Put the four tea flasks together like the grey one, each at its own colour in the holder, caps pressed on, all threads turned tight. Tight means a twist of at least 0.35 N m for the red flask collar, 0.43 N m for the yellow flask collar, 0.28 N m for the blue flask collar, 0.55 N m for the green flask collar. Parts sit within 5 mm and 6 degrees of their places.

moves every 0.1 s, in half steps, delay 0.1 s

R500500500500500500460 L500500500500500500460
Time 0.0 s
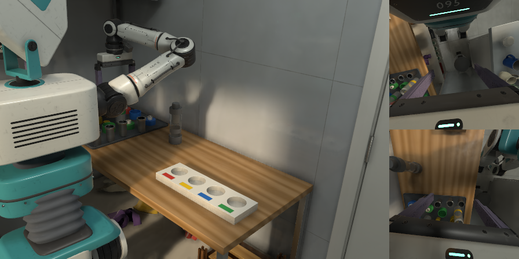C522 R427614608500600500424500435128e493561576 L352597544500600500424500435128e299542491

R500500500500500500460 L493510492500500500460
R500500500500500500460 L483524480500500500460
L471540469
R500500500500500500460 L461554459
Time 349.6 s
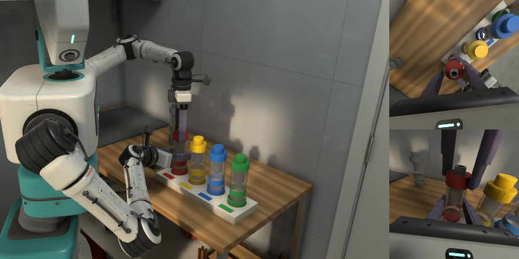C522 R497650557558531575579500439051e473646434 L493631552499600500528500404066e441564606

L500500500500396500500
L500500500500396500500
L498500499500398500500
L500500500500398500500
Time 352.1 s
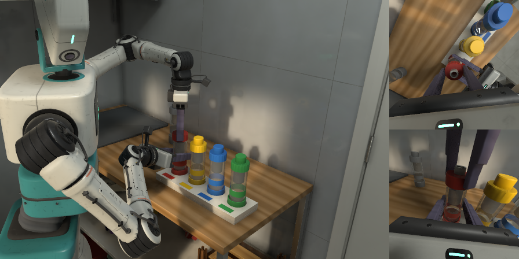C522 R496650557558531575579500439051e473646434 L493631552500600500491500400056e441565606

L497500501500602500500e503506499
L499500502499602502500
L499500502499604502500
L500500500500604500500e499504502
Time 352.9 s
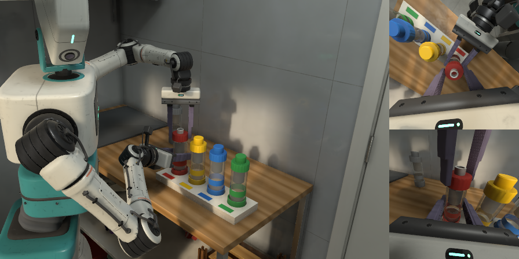C522 R496650557558531575579500439051e473646434 L493632552501600500400501507056e441569607

L500500500501604503500e502506501
L500500500500604500500
L498500499500602500500
L497500501500602500500e500502500
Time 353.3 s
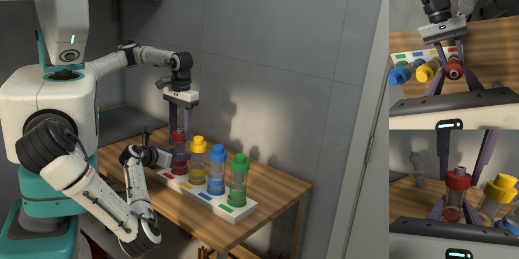C522 R497650557558531575579500439051e473646434 L493632552501600500434500575056e442571607

L500500500502604501500
L500500500501604503500
L500502500499604502500
L498500499500600500510
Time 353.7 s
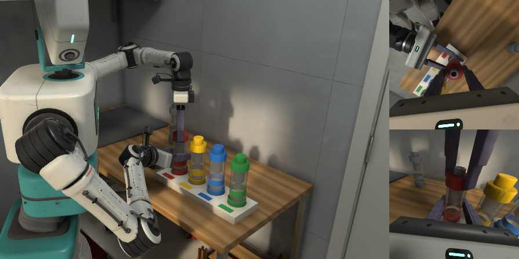C522 R497650557558531575579500439051e473645434 L493632552501600500506500600056e442572607

L498500499500578500500e500502500
L498500499500552500500
L500500500499526502500
hold
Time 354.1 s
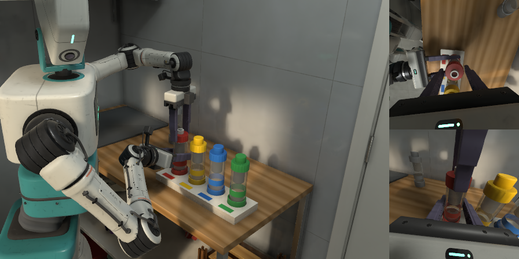C522 R497650556558531575579500439051e473646434 L493632552501600499554500584066e442573607

L500500500
hold
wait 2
L502500501501456498500
L500500500502412501500
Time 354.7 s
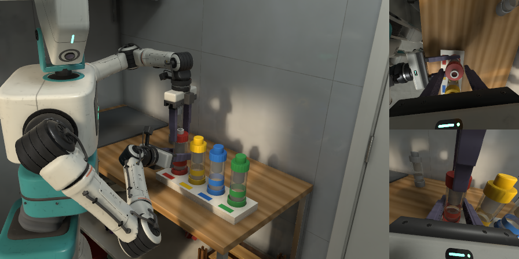C522 R497650556558531575579500439051e473646434 L493632552500600499555501584066e442573607

L500500500500396500500e498488499
L500500500500394500500
L499500502500394500500
L500500500500396500500
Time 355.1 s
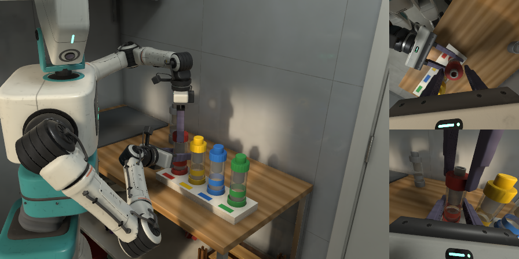C522 R497650557558531575579500439051e473645434 L493632552501600500486500599066e442572607

L500500500500396500500e498490499
L500500500500394500500
L500500500500394500500
L500500500500396500500
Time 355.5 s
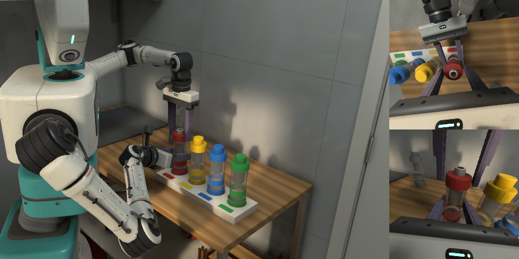C522 R497650557558531575579500439051e473646434 L493632552500600501420500559066e442570607

L500500500500396500500e498488499
L500500500500394500500
L500500500500394500500
L500500500500394500500
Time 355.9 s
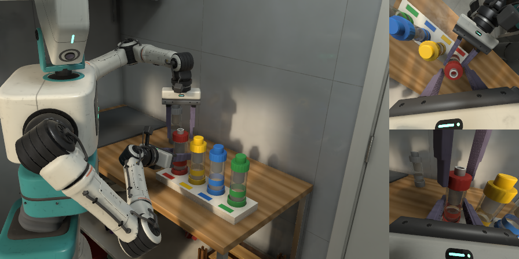C522 R497650557558531575579500439051e473645434 L493632552500600501401500484066e442568606

L500500500501394498500e496488500
L500500500501396498500
L498500499500396500500
L500500500498394499500
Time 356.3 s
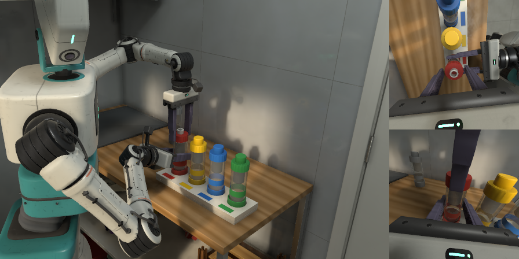C522 R497650557558531575579500439051e473646434 L493632552500600501442500419066e441566606

L500500500500394500500e496488500
L500500500500396500500
L501498498500396500500
L500500500500394500500
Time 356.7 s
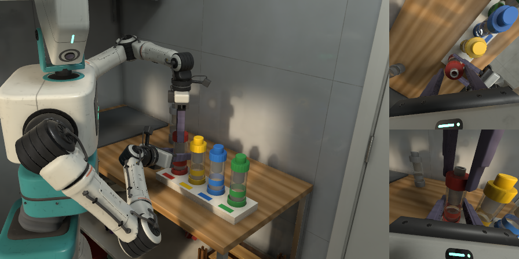C522 R497650557558531575579500439051e473646434 L493632552499600500517500401066e441565606

L500500500500394500500e496486498
L500500500500396500500
L500500500500396500500
L500500500500394500500
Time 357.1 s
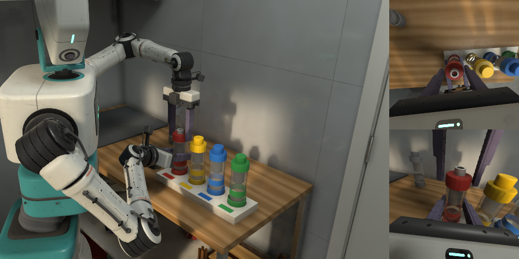C522 R497650557558531575579500439051e473645434 L493632552500600499582500443066e440562606

L500500500500394500500e497486496
L500500500500400500478
L500500500500422500500
L500500500500448500500
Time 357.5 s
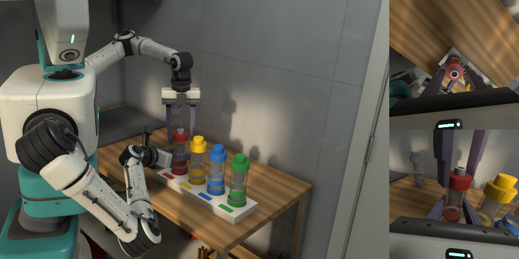C522 R497650557558531575579500439051e473645434 L493632552501600499598500518066e439560605

L500500500502474501500
hold
hold
hold
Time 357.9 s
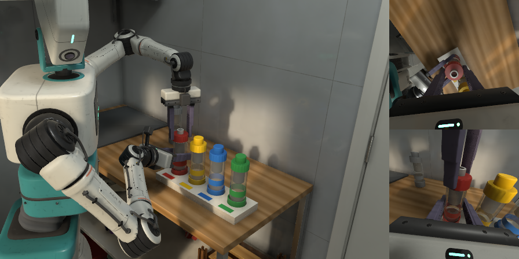C522 R497650557558531576579501439051e473645434 L493632552501600500591500541056e440559605

hold
hold
L498500499499544502500
L498500499499588502500
L498500499500604500500e502508501
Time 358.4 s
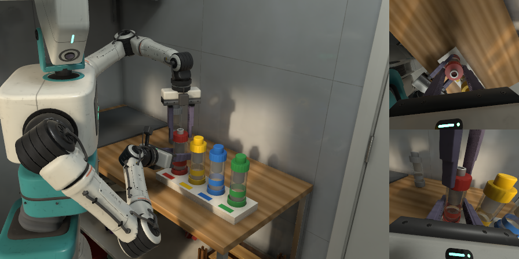C522 R496650556558531575579500439051e473646434 L493632552500600499598500520056e440560605

L498500499500606500500
L498500499499606502500
L500500500499606502500
L500500500500606500500e502506501
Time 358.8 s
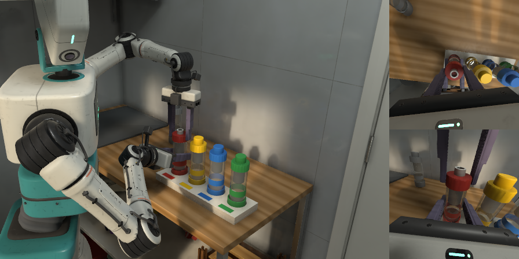C522 R496650556558531575579500439051e473646434 L493632552500600499583500444056e440562606

L497500501500604500500
L497500501500604500500
L497500501502606501500
R503500499 L500500500502606501500
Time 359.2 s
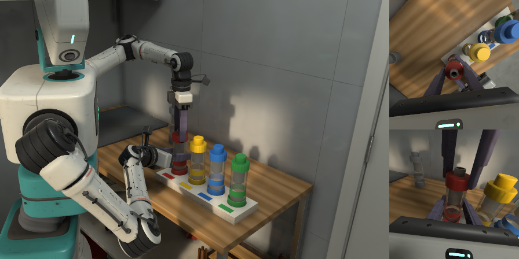C522 R496650557558531575579500439051e473646434 L493632552500600500519500402056e440565606

L500502500501606503500e505504498
L499500502499606502500
L499500502500606500500
L497500501500606500500
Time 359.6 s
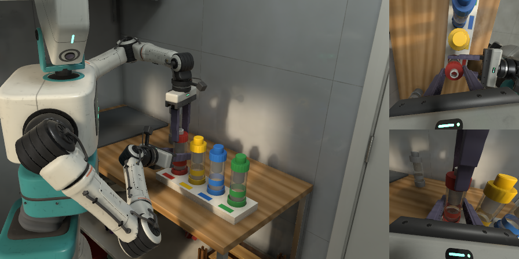C522 R496650557558531575579500439051e473645434 L493632552500600500442500418056e441566606

L497500501502606501500e502506501
L499500502502606501500
L499500502502604501500
L499502502500604500500
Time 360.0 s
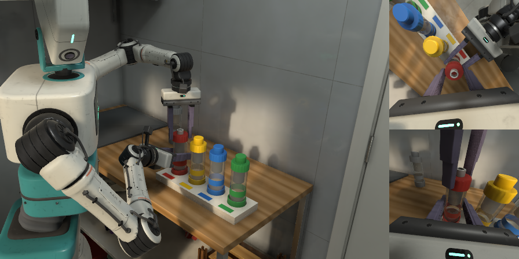C522 R496650557558531575579500439051e473645434 L493632552500600501401500484056e442568606

L499500502500606500500e500504500
L499500502502606501500
L500500500502606501500
L500500500502606501500
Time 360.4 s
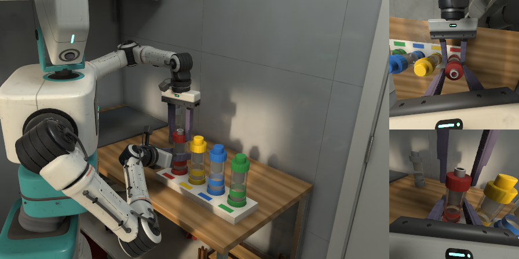C522 R497650557558531575579500439051e473645434 L493632552501600500419500559056e442570607

L500500500500606500500e500504500
L499500502499606502500
L499500502500606500500
L500500500500604500500
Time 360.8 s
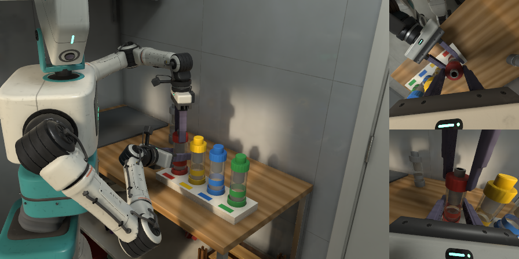C522 R497650557558532575579500439051e474646434 L493632552501600500486500599056e442572607

L498500499502600501510e503502499
L498500499502580501500
L498500499500554500500
L500500500499526502500
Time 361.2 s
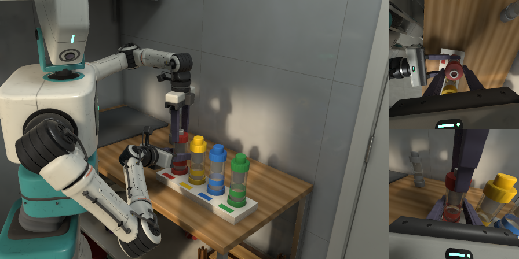C522 R497650556558531575579500439051e473645434 L493633552501600500549500587065e442573607

hold
L500500500
hold
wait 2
L500500500500458500500
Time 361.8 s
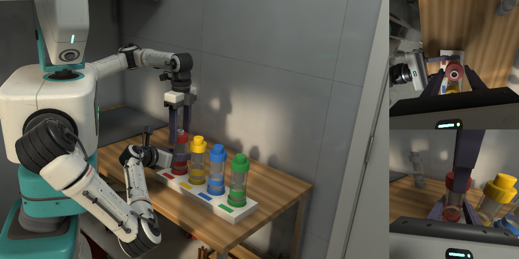C522 R497650556558531575579500439051e473645434 L493633552500600500555500583066e442573607

L500500500500414500500
L500500500500398500500e498490499
L500500500500396500500
L500500500500396500500
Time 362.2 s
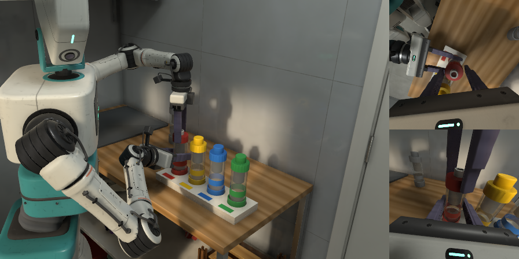C522 R497650556558531575579500439051e474646434 L493633552500600500507500600066e442573607

L500500500500396500500
L500500500500396500500e502490496
L500500500500398500500
L500500500500398500500
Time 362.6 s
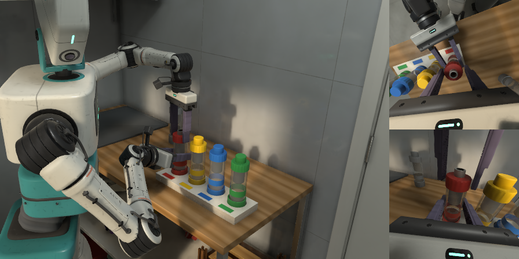C522 R497650556558531575579500439051e474646434 L493633552500600500435500576066e442571607

L500500500500396500500e498490499
L500498500500396500500
L500498500500396500500
L500500500500396500500
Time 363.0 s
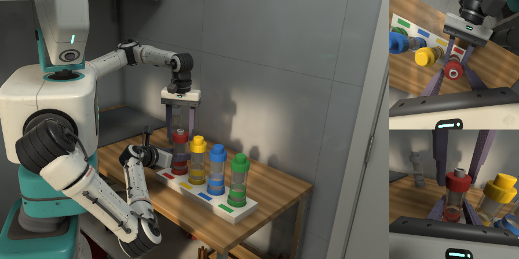C522 R497650556558531575579500439051e474646434 L493632552500600501400500508066e442569606

L500500500500398500500e498490499
L500500500500398500500
L500500500500396500500
L500500500500396500500
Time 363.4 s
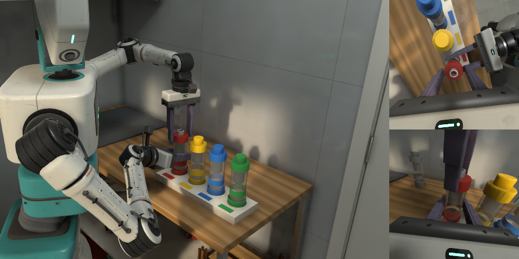C522 R497650556558531575579500439051e473645434 L493632552499600500423500436066e442568606

L500500500500396500500e496486498
L500500500500396500500
L500500500501398498500
L500500500500398500500
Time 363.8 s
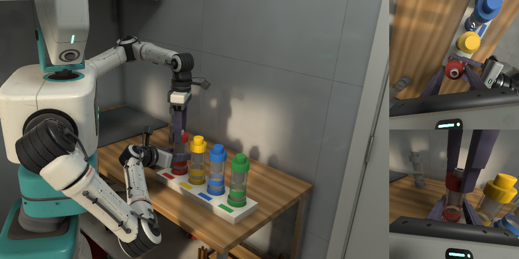C522 R497650556558531575579500439051e474646434 L493633552499600500491500400066e441565606

L500500500500396500500
L500500500500396500500e500488496
L498500499500402500478
L500500500500422500500
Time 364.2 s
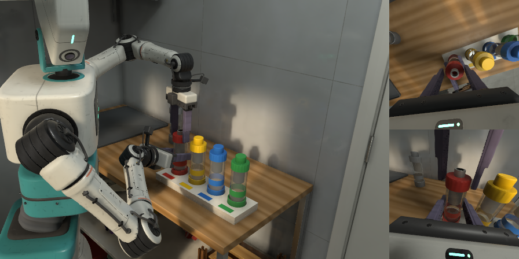C522 R497650556558531575579500439051e474646434 L493633552500600499564500423066e440564606

L500500500500448500500
L500500500500474500500
L500500500
hold
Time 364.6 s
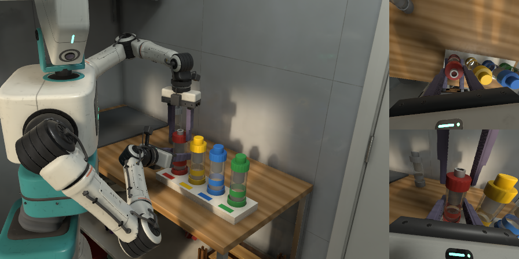C522 R496650557558531576579500439051e473646434 L493633552500600499590499456056e440563606

hold
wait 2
L500500500502542501500
L498500499502584501500e506502497
L497500501502600501500
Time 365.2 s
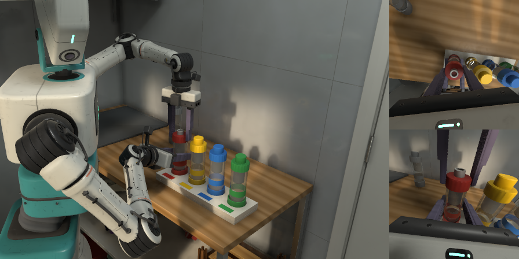C522 R497650557558531575579500439051e473646434 L493633552500600499584499446056e440564606

L497500501500602500500
L499502502500602500500
L499500502502600501500e503504499
L499500502502600501500
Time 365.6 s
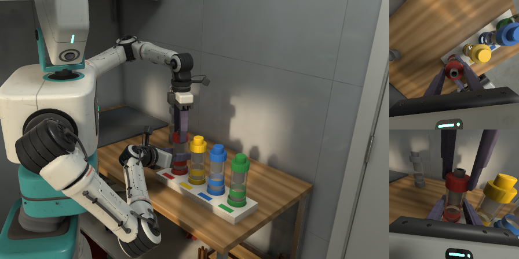C522 R497650557558531575579500439051e473646434 L493633552500600499523499403056e441566606

L499500502502602501500
L499500502500602500500
L499500502500602500500e499504502
L500500500500600500500
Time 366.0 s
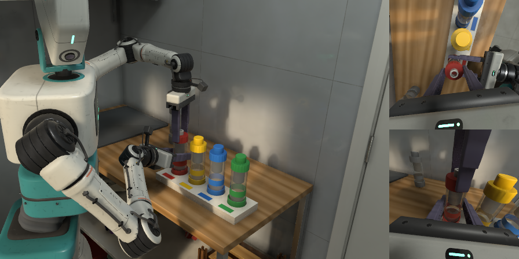C522 R497650557558531575579500439051e473646434 L493633552500600500450500414056e441567606

L498500499502600501500
L498500499502602501500
L498500499500602500500
L499500502499602502500e499504502
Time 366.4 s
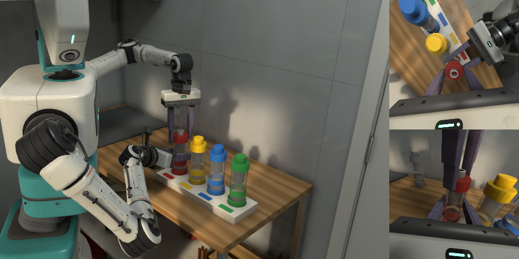C522 R497650556558531575579500439051e473646434 L493633552500600501404501472056e442569606

L499500502499602502500
L500500500500600500500
L498500499500596500500
L498500499502572501500
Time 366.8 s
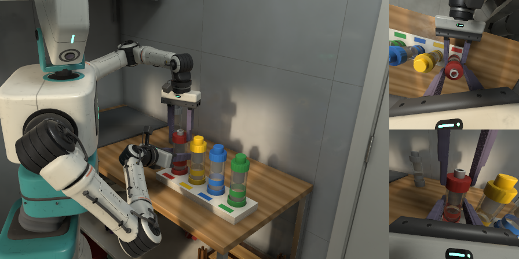C522 R497650557558531575579500439051e474645434 L493633552501600500411501546056e442571607

L498500499499546502500
L497500501499536502500e497496501
L499500502499534502500
L498500499500532500500
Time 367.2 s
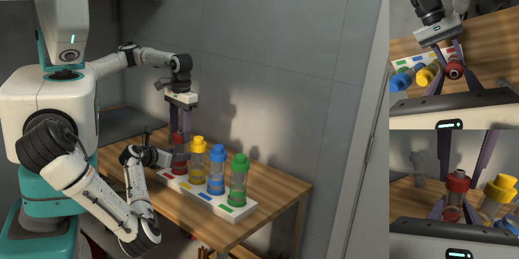C522 R497650556558531575579500439051e473645434 L493633552501600500438500579056e442571607

L498500499502530501500
L498500499501532503500
L499500502499532502500
L499500502499532502500
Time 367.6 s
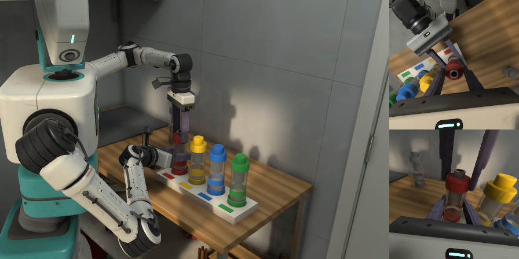C522 R497650556558531575579500439051e473646434 L493633552501600500459500591056e442572607

L497500501500532500500
L498500499500532500500
L498500499501532503500
L500500500501532503500
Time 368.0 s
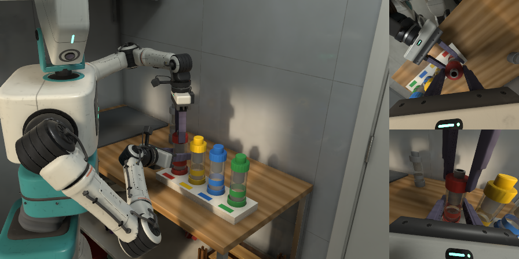C522 R496650556558531575579500439051e473646434 L493633552501600500482500598056e442572607

L497500501499532502500
L497500501500534500500
R500500500500500500500 L500500500500500500500
hold
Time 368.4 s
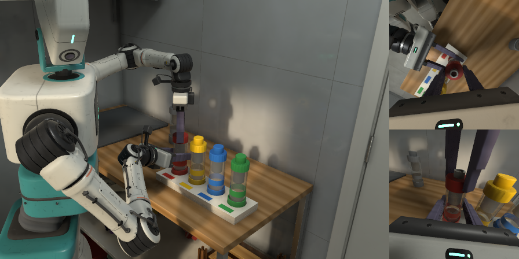C522 R497650556560531574578499437051e473646435 L493633552501600500503500600056e442573607

hold
hold
hold
L500500500500496500500
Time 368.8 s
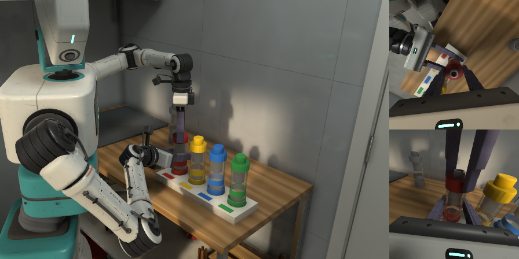C522 R497650556558531575579500439051e474645434 L493633552501600500500500600056e442573607

L500500500500506500500
L500500500501514503500
L499500502501514503500
L497500501
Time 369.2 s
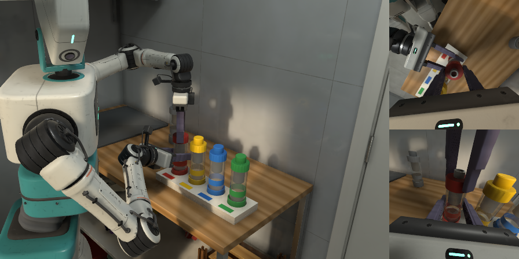C522 R497650556560532573577500437051e473646435 L494633552501600500503500600056e442573607

hold
hold
L497500501502506501515
hold
